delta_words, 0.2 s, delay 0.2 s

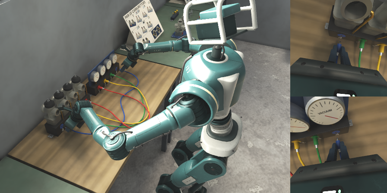R -137 978 1457, -50 84 21, 41 1 91, 12. L -368 978 936, -48 85 21, 40 1 92, 12. Base. Camera 1023, 0 64 77, 100 -1 0

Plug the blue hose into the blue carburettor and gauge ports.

R left 18 up 1 away 8 tipaway 0 close 12 L left 18 up 1 away 9 tipaway 0 close 12 B500500500
